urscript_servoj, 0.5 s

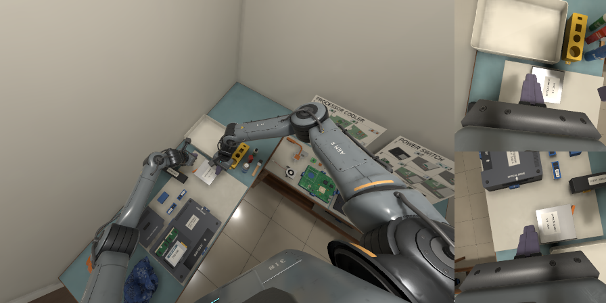R joints 69 23 -114 75 -43 15 -157, 426 -69 189, -23 41 -88, 87 49 0, 0. L joints 41 13 -56 57 -48 -27 -145, 566 14 189, 23 -41 -88, -87 -49 0, 0. Torso joints 705. Base. Head -25 68. Camera 212 -24 1013, 34 -16 -93, -42 -91 0
servoj([1.1993, 0.4087, -1.9906, 1.3021, -0.7482, 0.2684, -2.7375]) # right
rq_move(255) # right
servoj([0.7080, 0.2275, -0.9724, 1.0004, -0.8323, -0.4753, -2.5294]) # left
rq_move(255) # left
set_torso([0.705])
set_base([0.000, 0.000, 0.0000])
set_head([-0.4357, 1.1864])

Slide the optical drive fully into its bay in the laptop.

servoj([1.2017, 0.4075, -1.9958, 1.3023, -0.7439, 0.2703, -2.7344]) # right
rq_move(254) # right
servoj([0.6949, 0.2199, -0.9440, 0.9979, -0.8340, -0.4925, -2.5521]) # left
set_torso([0.675])
set_base([0.000, 0.000, -0.0001])
set_head([-0.4345, 1.1867])
